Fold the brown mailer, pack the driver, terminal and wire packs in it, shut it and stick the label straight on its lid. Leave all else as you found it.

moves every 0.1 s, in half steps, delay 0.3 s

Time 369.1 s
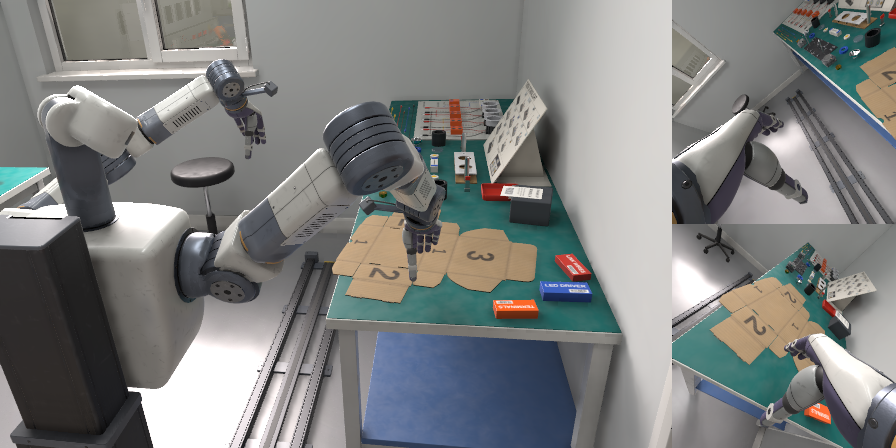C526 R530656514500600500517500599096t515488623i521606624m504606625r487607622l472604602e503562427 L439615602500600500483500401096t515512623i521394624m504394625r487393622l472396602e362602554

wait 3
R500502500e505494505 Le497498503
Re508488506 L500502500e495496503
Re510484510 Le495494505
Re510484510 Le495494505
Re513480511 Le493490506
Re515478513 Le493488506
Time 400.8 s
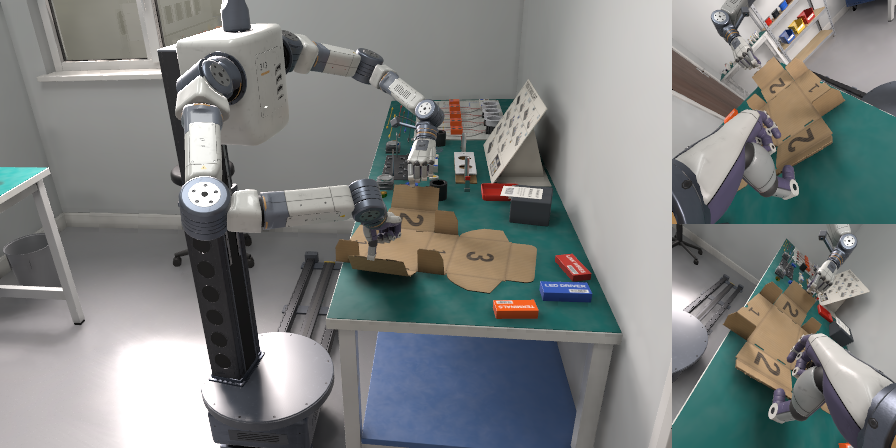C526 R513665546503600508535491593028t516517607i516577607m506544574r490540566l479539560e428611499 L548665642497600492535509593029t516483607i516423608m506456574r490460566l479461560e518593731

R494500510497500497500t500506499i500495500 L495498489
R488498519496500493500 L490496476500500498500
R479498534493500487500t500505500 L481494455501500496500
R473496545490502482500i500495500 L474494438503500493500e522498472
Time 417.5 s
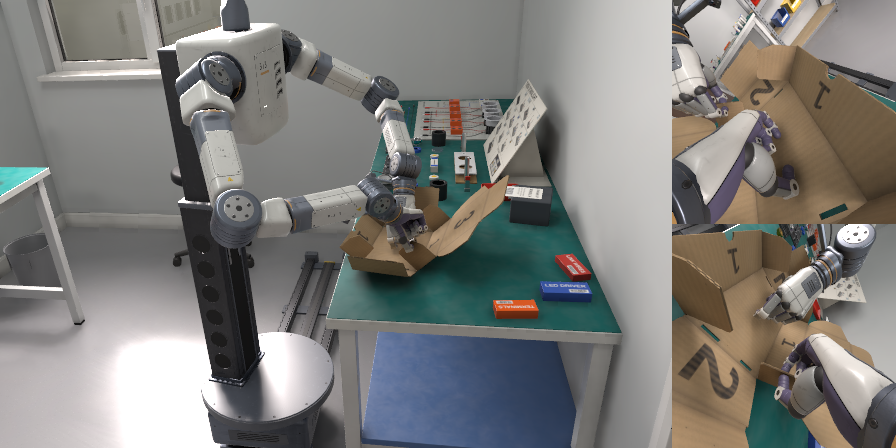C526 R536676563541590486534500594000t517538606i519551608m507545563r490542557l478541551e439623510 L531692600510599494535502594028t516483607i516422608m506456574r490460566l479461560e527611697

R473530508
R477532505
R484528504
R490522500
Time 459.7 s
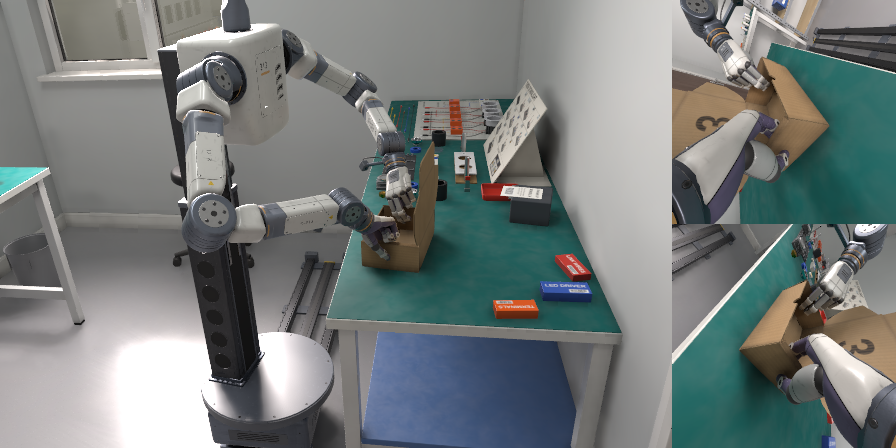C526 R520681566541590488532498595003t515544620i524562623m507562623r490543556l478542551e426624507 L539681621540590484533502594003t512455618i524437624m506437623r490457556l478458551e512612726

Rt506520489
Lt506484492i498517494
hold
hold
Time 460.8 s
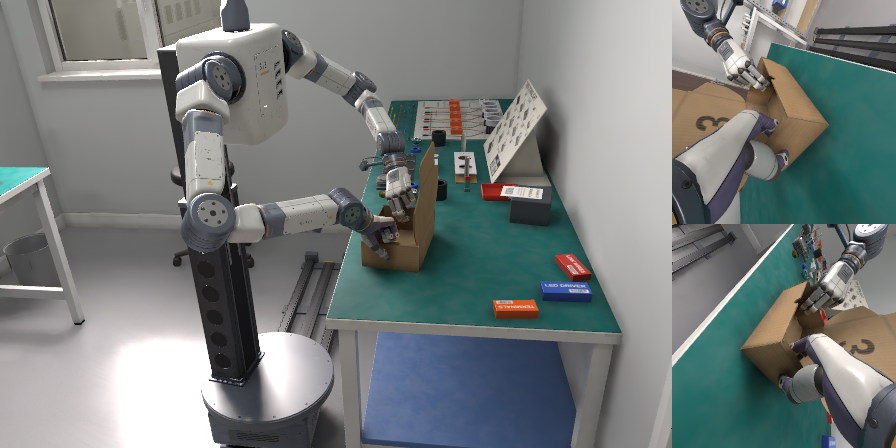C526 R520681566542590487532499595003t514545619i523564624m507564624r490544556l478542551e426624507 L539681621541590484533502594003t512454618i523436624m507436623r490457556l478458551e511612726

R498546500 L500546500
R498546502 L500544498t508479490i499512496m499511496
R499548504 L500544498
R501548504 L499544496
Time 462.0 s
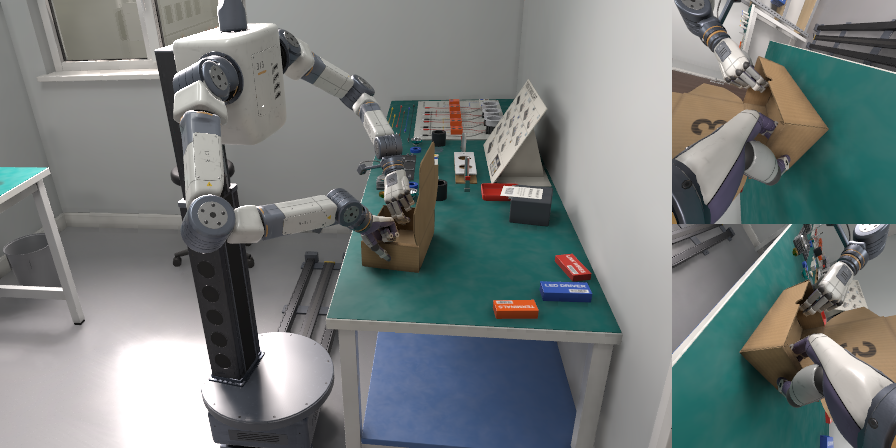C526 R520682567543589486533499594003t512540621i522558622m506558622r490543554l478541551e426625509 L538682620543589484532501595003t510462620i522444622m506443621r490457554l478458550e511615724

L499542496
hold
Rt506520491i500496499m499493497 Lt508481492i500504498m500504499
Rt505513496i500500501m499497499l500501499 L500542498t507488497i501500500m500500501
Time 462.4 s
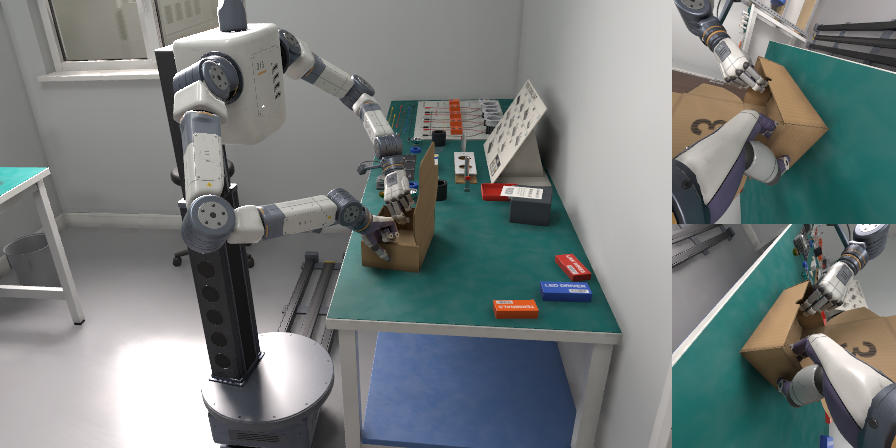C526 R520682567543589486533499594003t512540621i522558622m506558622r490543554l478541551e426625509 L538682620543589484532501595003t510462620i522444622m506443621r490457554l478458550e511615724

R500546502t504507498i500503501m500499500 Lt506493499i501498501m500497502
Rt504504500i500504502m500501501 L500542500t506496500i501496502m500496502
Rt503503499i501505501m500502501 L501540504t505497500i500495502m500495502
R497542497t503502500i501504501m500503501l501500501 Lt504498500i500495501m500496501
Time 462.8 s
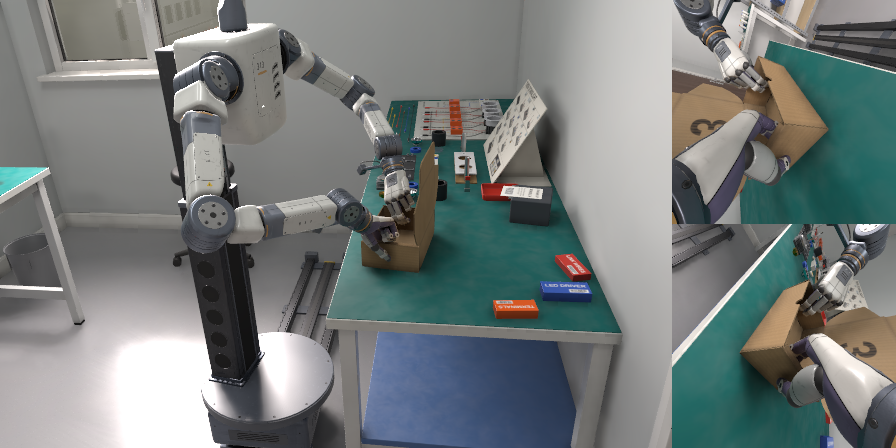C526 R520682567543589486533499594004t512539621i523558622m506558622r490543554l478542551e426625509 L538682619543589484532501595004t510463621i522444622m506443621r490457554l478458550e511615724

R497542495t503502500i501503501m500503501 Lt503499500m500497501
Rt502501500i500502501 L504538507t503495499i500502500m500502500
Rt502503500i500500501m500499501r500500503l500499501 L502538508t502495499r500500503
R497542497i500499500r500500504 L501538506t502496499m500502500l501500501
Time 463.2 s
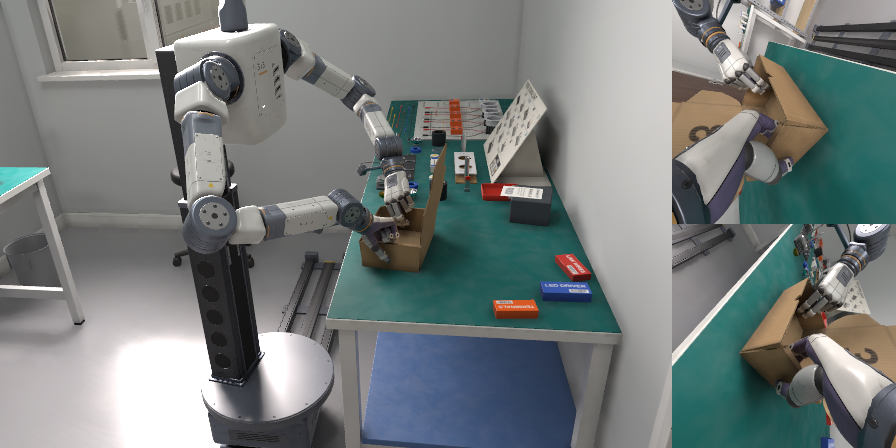C526 R520683568543589486533499595011t513536622i523563624m506560623r490543553l478542550e426626509 L538683619542589484533501594013t513466623i523439624m506438623r490457553l478458550e511615724

Rt501503500 Lt502497500i501500500r500500504
Ri500499500r500500505l501500501 L501536504l501501502
R498540498i500499500l501500501 Lm500500501
L503536503r500501505
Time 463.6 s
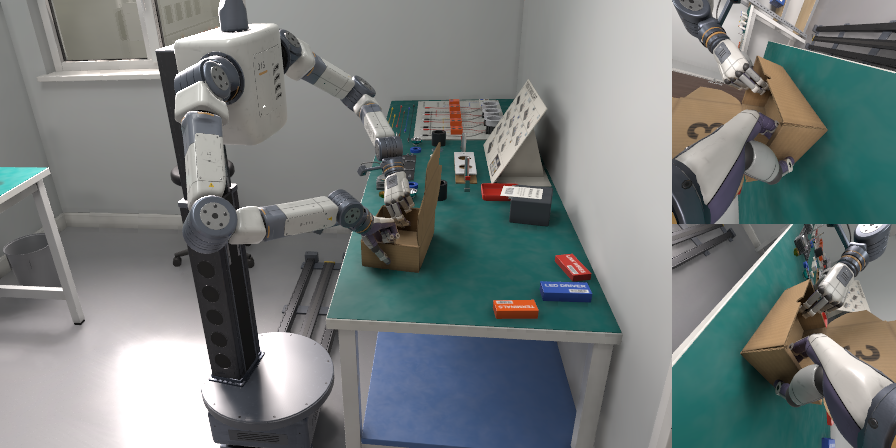C526 R520683568543589486533499595013t514535623i523565625m506561624r490543553l478542551e427626509 L538683619542589485533501594011t514467623i523440624m506440623r490457553l478458550e511615724

Rm500499500r500499505l501499501
Ll501500501
hold
Rl501500501 Lt501496499
hold
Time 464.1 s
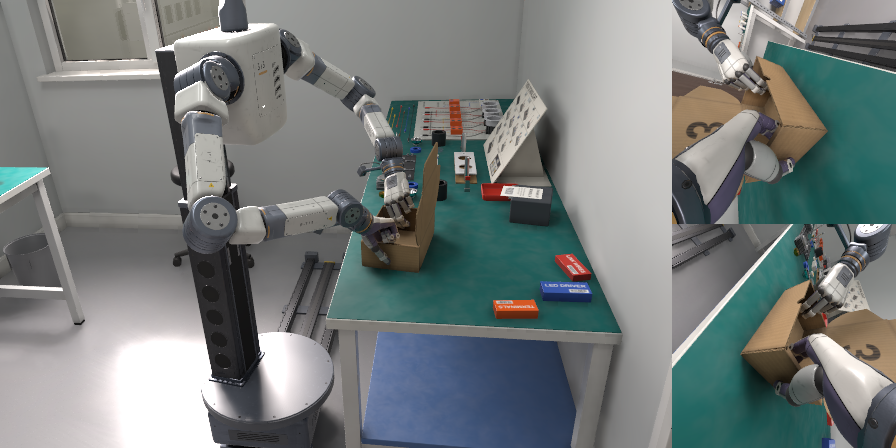C526 R520683568543589486533499595012t514534624i523563625m506559624r490542553l478541552e427626509 L538684619542589484533501594013t514468624i524439624m506440625r489458553l478459552e511615723

hold
hold
Rr500500506
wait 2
R499534496t502503499m500501500r500500505 L503530505t501497500m500499500r500499505l500500501
R499530496t501498500i500503500m500505501r500499505l501500502 L503524505t501501500i500496501m500495500r501501505
R499520494t501491500i500507500m500511501r500498510l501498503 L503516505t501508501i500491501m500490501r501502510l500500503
R499512494t501488501i500509501m500512501r500498511l501498506 L503508505t501511501i500489501m500489501r501502511l501502505
R501504494t500489501r500498511 L505500505r500502511l501501503
R503498495r500500510l500500503 L507496505t500505500r500500509l501500502
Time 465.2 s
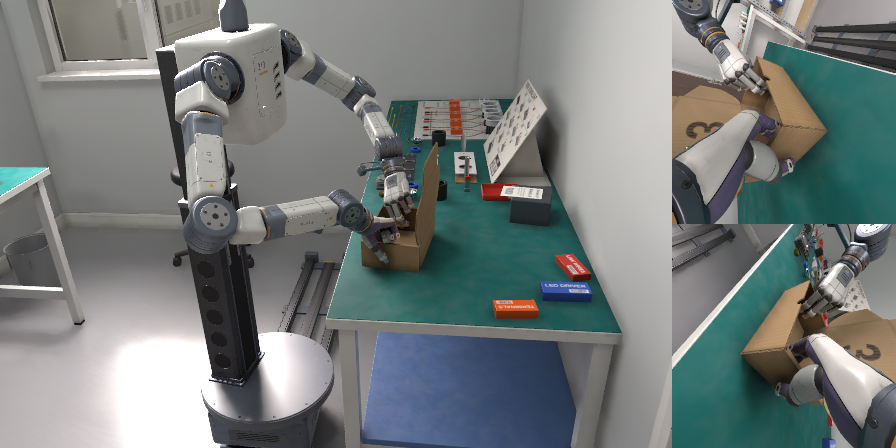C526 R520683568542590486533499595015t514533624i523565625m506562625r490542554l479541554e427626509 L537683619541590485533501594016t514469624i524438625m506437625r490458554l478459553e511615724

R503496497i500501500r500500508 L507494503r500500507l501500502
R503496497r500500506 L506494501r500499506
Rr500501504 Ll500501502
R500496500 L500496500r499500500
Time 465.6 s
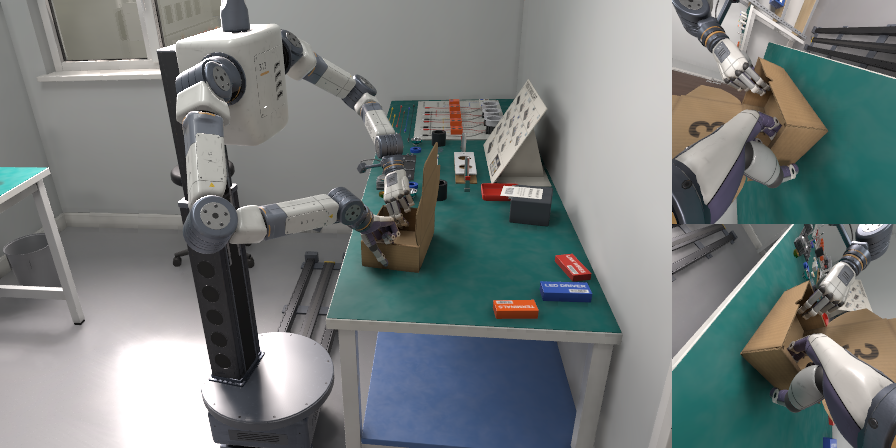C526 R520682567541590486533500595036t515521625i523572626m506572625r490540565l479539559e426625508 L538682620540590486533500594036t515478625i524428626m506428626r490460565l478460557e511614725

R500492502 L500492500r500500498
R500482502 L500482500
R500466502501500504500r500500498 L502466500501500504500r500500498
R502448500502500508500 L502448502504500509500
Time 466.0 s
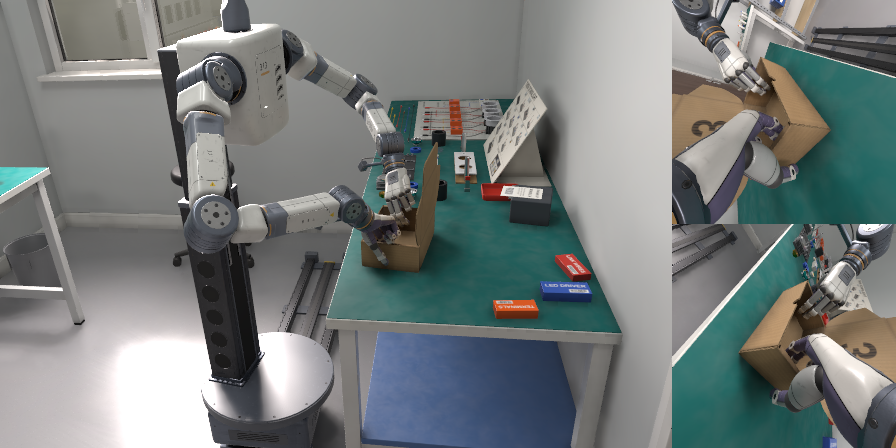C526 R520681567540591486533500595037t514521625i523573626m506572625r490541570l479539559e427625508 L538681619540591486533500594036t515479624i524428626m506427626r490460569l478461559e512614725

R503428493506500519500 L507428503506500519500
R503418487510500526500r500500498 L508418506508500527500
R503424487511500528500 L510424508508500527500
R502444491507500523500 L506444507507500523500
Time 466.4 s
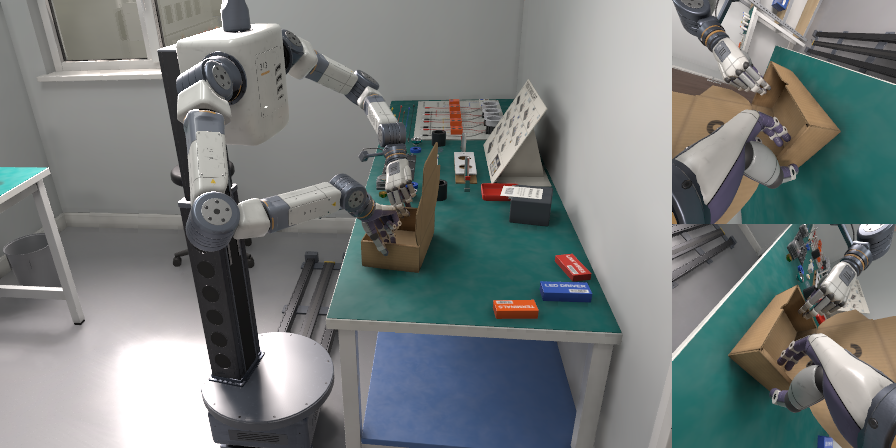C526 R520673567537592487533500595037t514521625i523573626m506572625r490541568l479539559e428623506 L538672620536592488533500594036t515479625i524428626m506427626r490460567l478461560e513611726

R499470496 L503472503
L500490502
hold
hold
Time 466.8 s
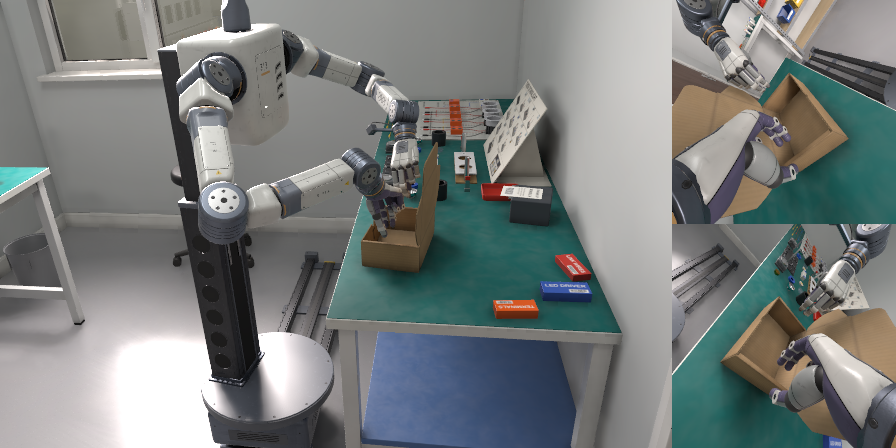C526 R520659565520598493533500595037t514521625i523573626m506572625r490541567l479539559e435616503 L539659621520598493533500594036t515479625i524428626m506427626r490460567l478461560e518603725

hold
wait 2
L500504500
hold
L500504500
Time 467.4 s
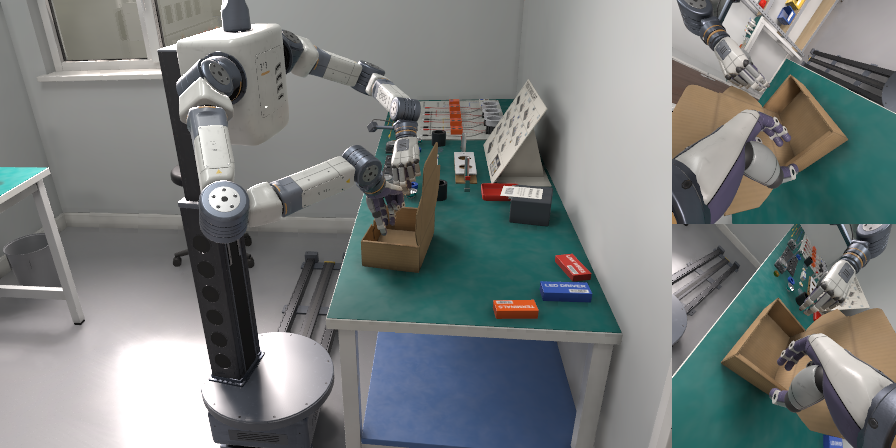C526 R519659565520598493533500595037t514521625i523573626m506572625r490541567l479539559e435616503 L539658621520598493533500594036t515479625i524428626m506427626r490460567l478461560e519602725

hold
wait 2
R493502489500500498500t501490500i500510500m500511500 L499498504
R484502477499500496500 L497496507
R474502457498498490500 L493494514
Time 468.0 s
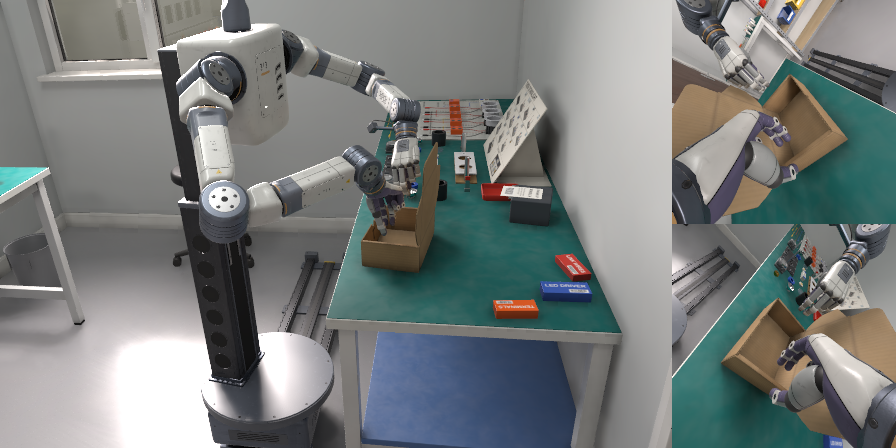C526 R519659565520598493533500595037t514521625i523573626m506572625r490541567l479539559e435616503 L539659621520598493533500595036t515479625i524428626m506427626r490460567l478461560e519603725

R463504439497496486500 L490492519
R453506421494494483500 L489488525500500498500
R449506411494494481500 L488486527
R460506409494494483500 L489486531499500496500
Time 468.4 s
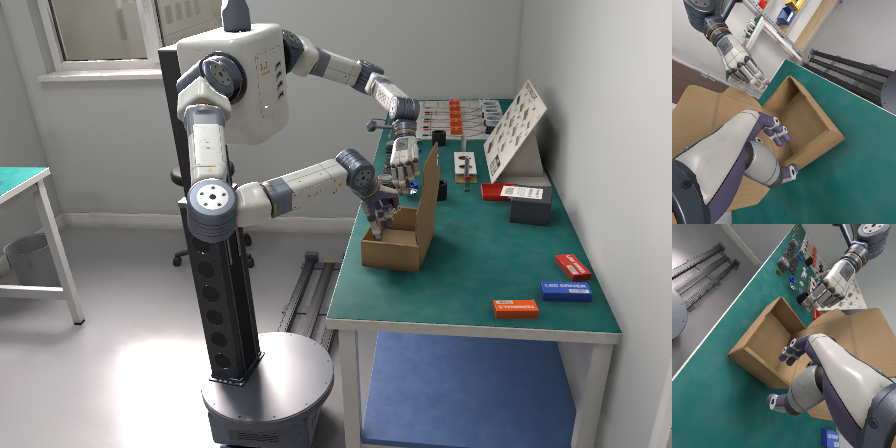C526 R516659559525597492532500595056t515511625i523582626m506583625r490541567l479539559e430614500 L538658623520598493533500595036t515479625i524428626m506427626r490460567l478461560e518602726

R480504412496496484500 L489486531
R511504422497496488500 L489486531
R539504427496496493500 L488488529500500498500
R569502435497494497500 L488488529
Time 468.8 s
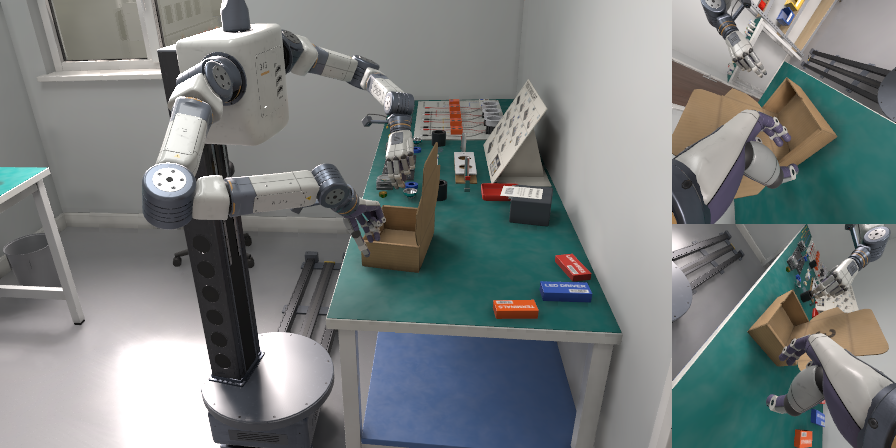C526 R507660542536593490528500596057t515511625i523582626m506583625r490541567l479539559e413602494 L536655629522597492533500595036t515479625i524428626m506427626r490460567l478461560e515599732

R585500441500494500500 L488488529500500498500
R585500450 L490488527500500498500
R572500457500496500500 L491490523
R552500468 L494492518
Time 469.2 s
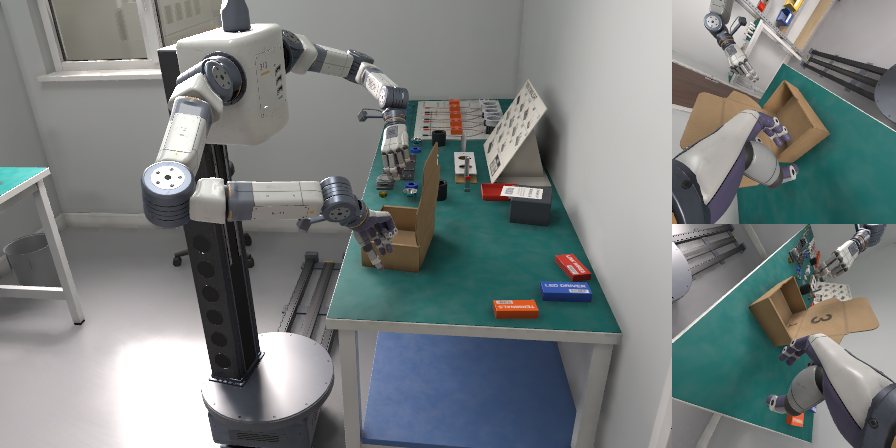C526 R516660527541590489525500597057t515511625i523582626m506583625r490541567l479539559e413601494 L534652635523597492533500595036t515479625i524428626m506427626r490460567l478461560e511595738

R534500480 L496494511
R516500490
hold
hold
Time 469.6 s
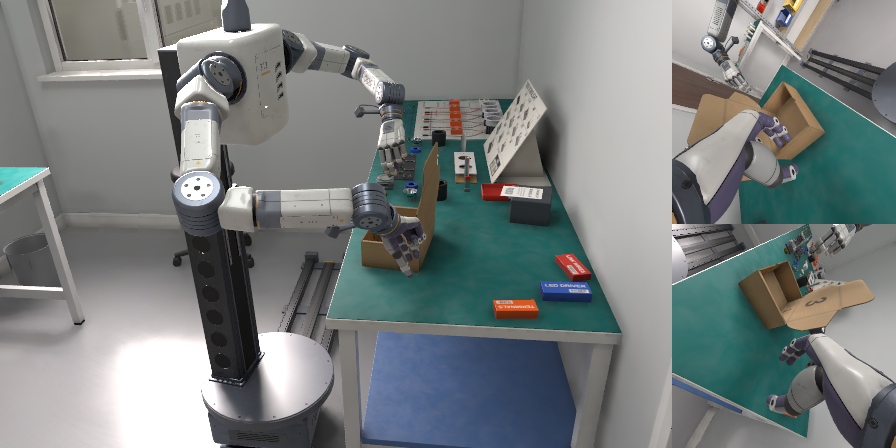C526 R530660519541591491522499598057t515511625i523582626m506583625r490541567l479539559e426608497 L532650639524597491533500594036t515479625i524428626m506427626r490460567l478461560e508592742

hold
hold
hold
L498498500
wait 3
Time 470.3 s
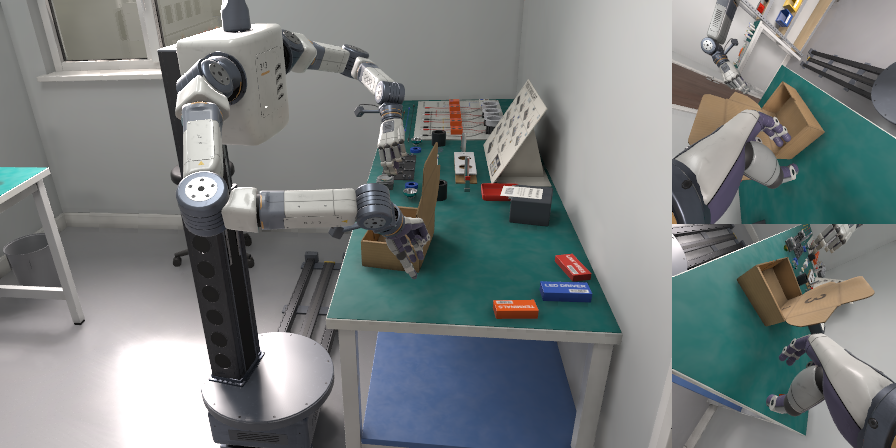C526 R531660519541591491522500597057t515511625i523582626m506583625r490541567l479539559e428609497 L532650640524597492533500594036t515479625i524428626m506427626r490460567l478461560e507591743

R500498498
R498500498 B500499501
R495500497 B500498503
R491500498500502500500 L500500500 B501498505
R488500494500504500500 B501497507
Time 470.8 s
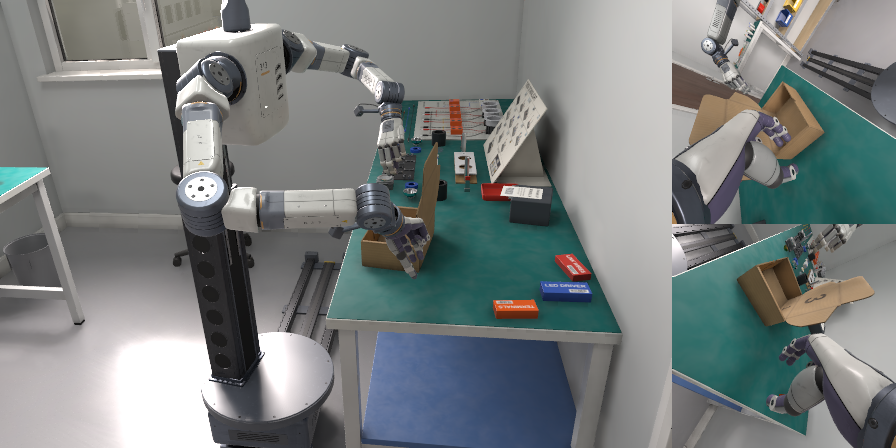C526 R531660519541591491522500597057t515511625i523582626m506583625r490541567l479539559e428609497 L532650640524597492533500594036t515479625i524428626m506427626r490460567l478461560e507591743

R488500494500504500500 B500495509
R484500493500504500500 B501494511
R480500492500506500500 B501493513
R479502490500506500500 B501493515
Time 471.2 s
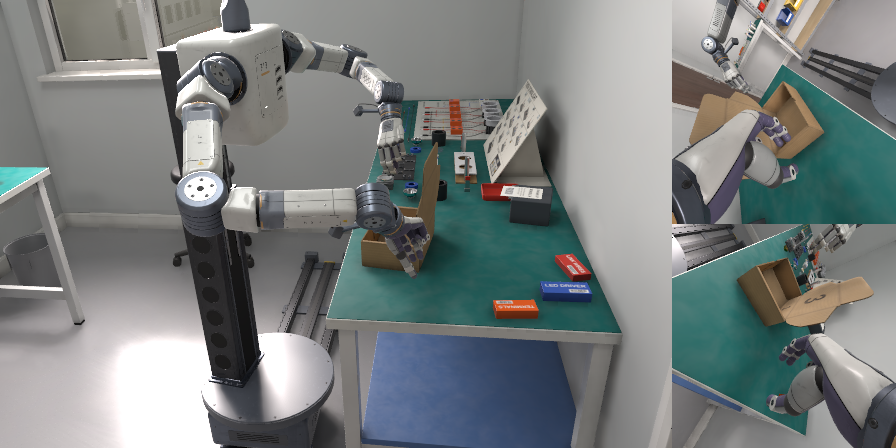C526 R531660518541591491522500597057t515511625i523582626m506583625r490541567l479539559e428608496 L532650640524597492532500595036t515479625i524428626m506427626r490460567l478461560e506591743

R475500489500508500500e473480488 B501492517
R475500489500508500500 B501491518
R473500488500508500500 B501489519
R471500488500508500500 B501488521
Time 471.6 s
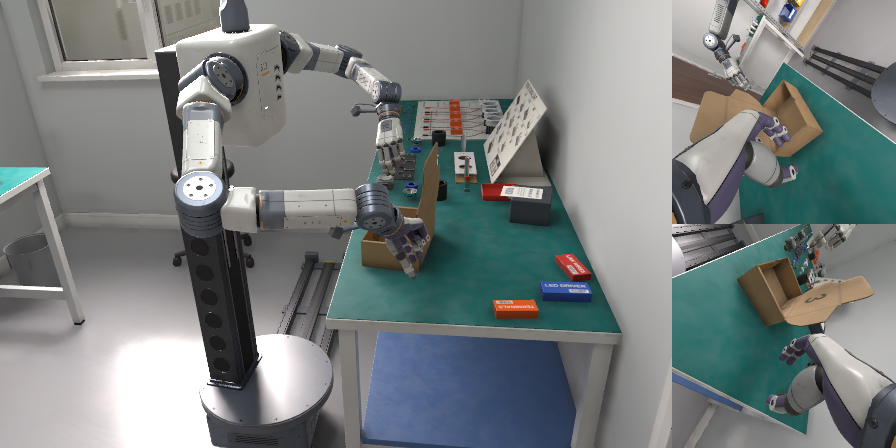C526 R531660518541591491523500597057t515511625i523582626m506583625r490541567l479539559e428606492 L531650642524597493528500596036t515479625i524428626m506427626r490460567l478461560e501591743

R470500486500510500500 B501488522
R468502487500510500500 B501488523
R469500489500510500500 B500487524
R469500489500510500500 B500487524
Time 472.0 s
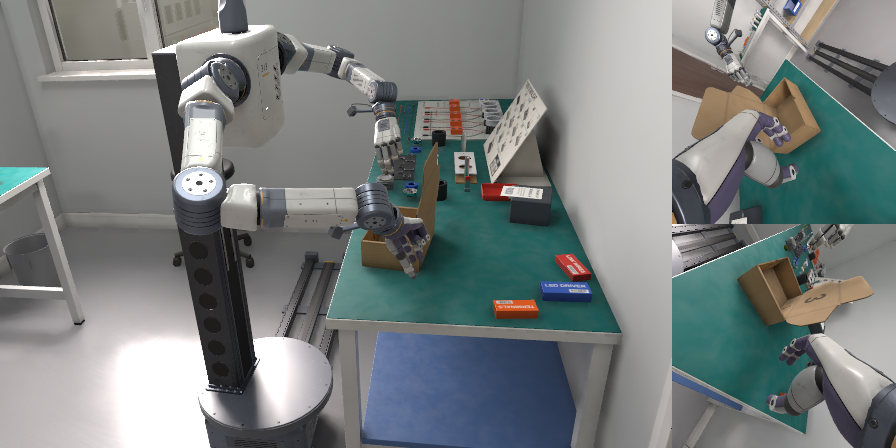C526 R530660518542590490523500597057t515511625i523582626m506583625r490541567l479539559e429602486 L529650644525597494523500597036t515479625i524428626m506427626r490460567l478461560e494591743

R466500487500510500500 B500487525
R468500485500510500500 B500486525
R468500487500510500500 B500486526
R468500487500512500500 B499485526
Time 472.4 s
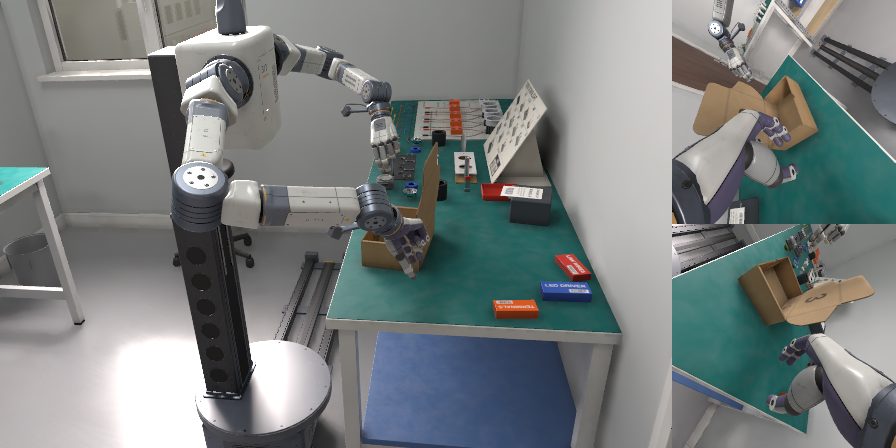C526 R530660518541590490523500597057t515511625i523582626m506583625r490541567l479539559e431597480 L526650646525597496516500599036t515479625i524428626m506427626r490460567l478461560e485591743

R468500487500512502500 B498486525
R468500487500510500500 B499486524
R472500486500510500500 B499487524
R475502489500510500500 B498487524
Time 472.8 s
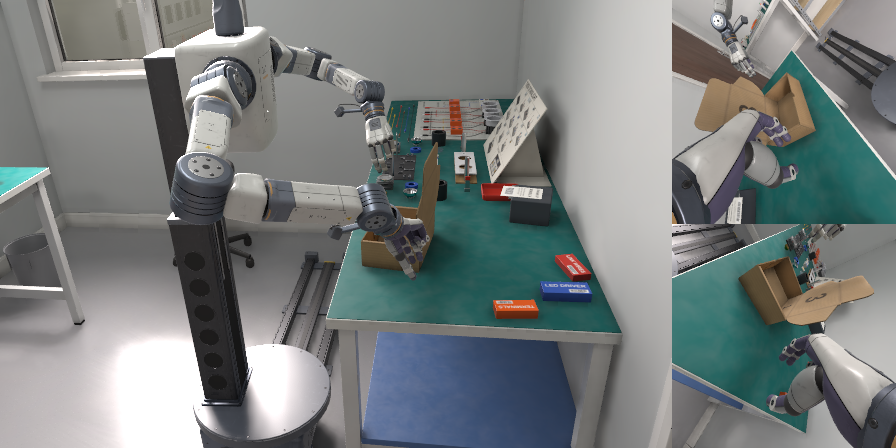C526 R530660517541590490523500597057t515511625i523582626m506583625r490541567l479539559e435590473 L523650648525597498509500600036t515479625i524428626m506427626r490460567l478461560e474591742

R477500489500510500500 B498487523
R475498489500508500500 B498488522
R477498489500508500500 B498488521
R479500490500508500500 B498489519
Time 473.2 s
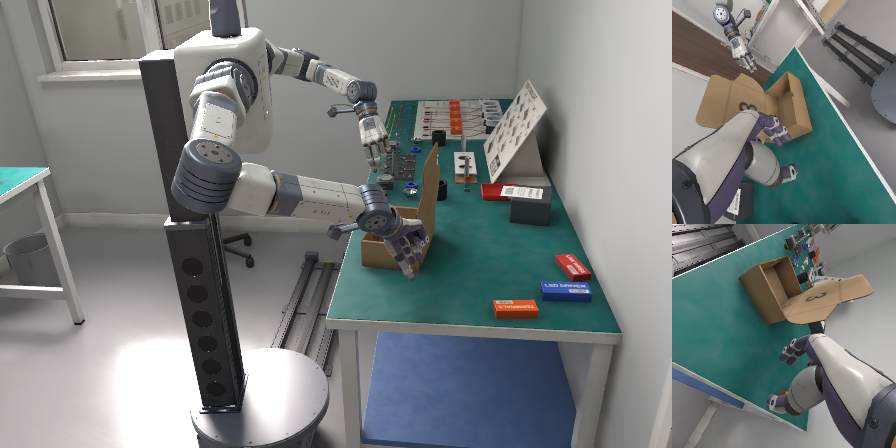C526 R530660517541591490524500597057t515511625i523582626m506583625r490541567l479539559e439582467 L520650650525597499502500600036t515479625i524428626m506427626r490460567l478461560e464591740

R484502491500508500500 B498490517
R484502491500506500500 B498492516
R486500493500506500500 B498492514
R488498494 B498493512
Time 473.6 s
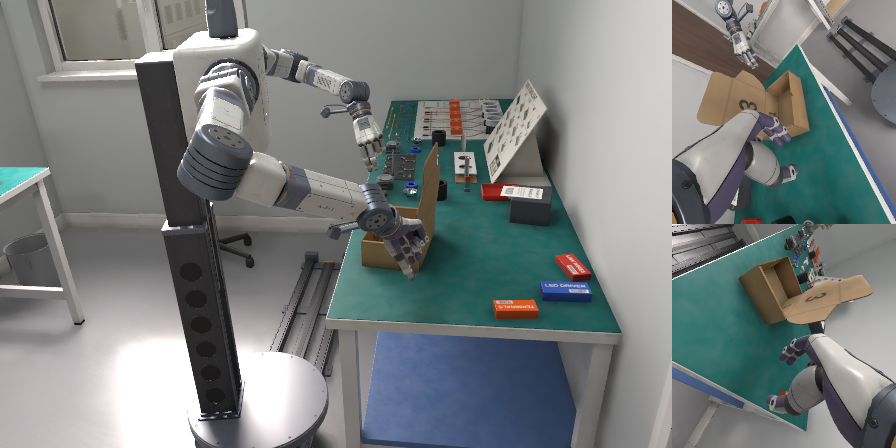C526 R530660516541590490523500597057t515511625i523582626m506583625r490541567l479539559e445575462 L516650651526597501496500600036t515479625i524428626m506427626r490460567l478461560e455591738

R491500496500504500500 B499494510
R490502494500504500500 B499496508
B499497506
R496500499 B499498504
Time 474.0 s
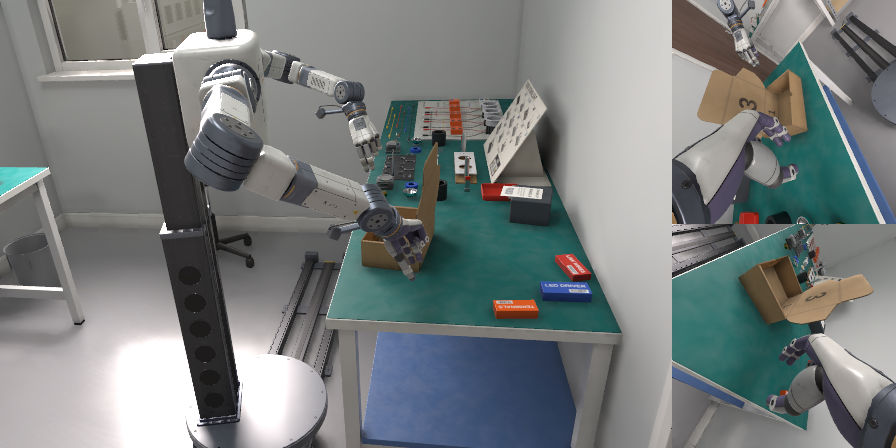C526 R530660516541591490523500597057t515511625i523582626m506583625r490541567l479539559e449571460 L513650652525597502492500600036t515479625i524428626m506427626r490460567l478461560e449591736

hold
hold
hold
hold
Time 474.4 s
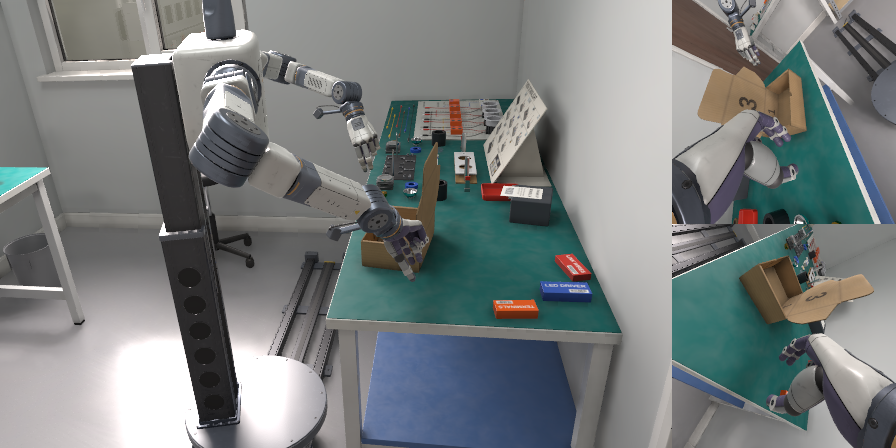C526 R530660516541591490523500597057t515511625i523582626m506583625r490541567l479539559e451569459 L512650652525597502490500599036t515479625i524428626m506427626r490460567l478461560e446591735

R498500500
R496500499 B500499502
R495500497500502500500 B500498504
R497500495 B500498505
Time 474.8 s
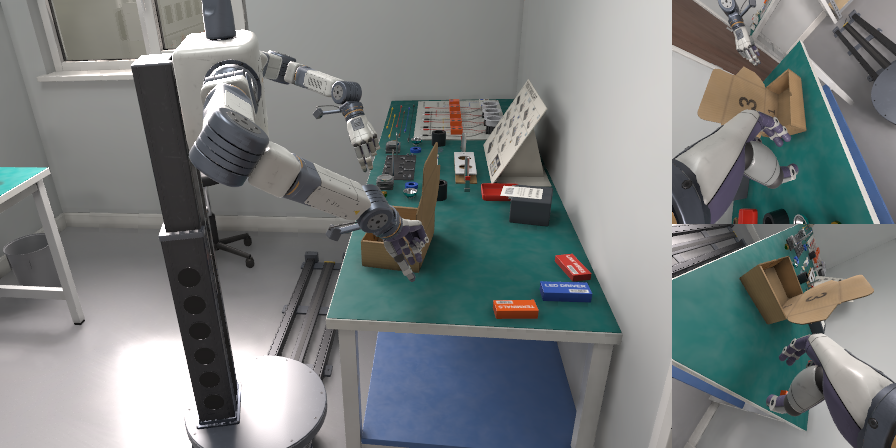C526 R530660516541591490523500597057t515511625i523582626m506583625r490541567l479539559e451569459 L512650652525597502490500599036t515479625i524428626m506427626r490460567l478461560e446591735

R495500495500502500500 B499498506
R493500495500504500500 B499497508
R488500494500504500500 B499496510
R488500491500504500500 B499495511
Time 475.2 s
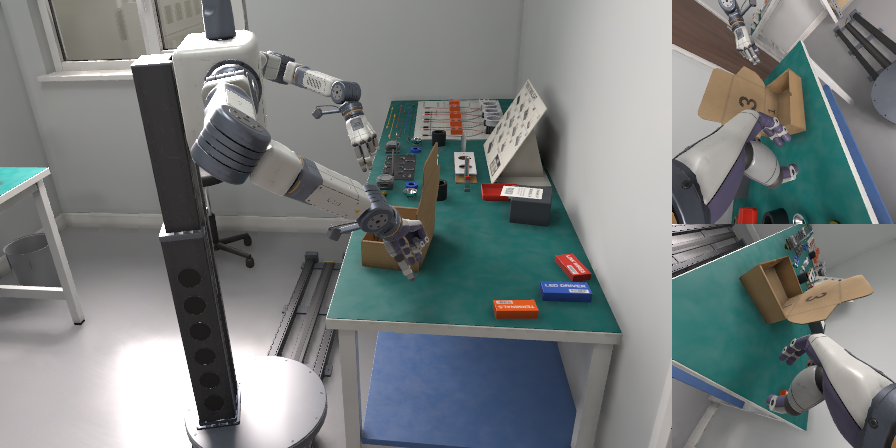C526 R530660516541590490523500597057t515511625i523582626m506583625r490541567l479539559e453568459 L511650652525597503489500599036t515479625i524428626m506427626r490460567l478461560e445591735

R487500489500506500500 B498495512
R487500489500506500500 B498494514
R485500489500506500500 B498494515
R485500489500506500500 B498494516
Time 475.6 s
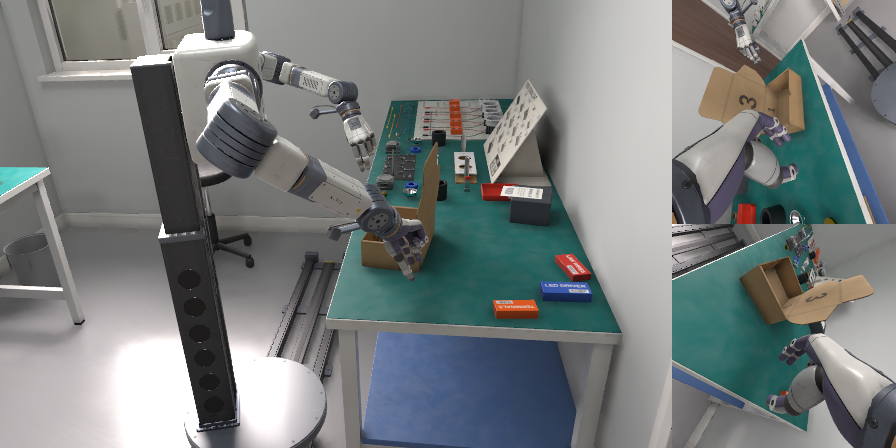C526 R530660516541590490523500597057t515511625i523582626m506583625r490541567l479539559e456565458 L510650653525597503486500599036t515479625i524428626m506427626r490460567l478461560e441591734

R485500487500508500500 B497493517
R484500485500508500500 B497492519
R482500486500508500500e517460511 B497492520
R480500484500508500500e526450517 B497492521
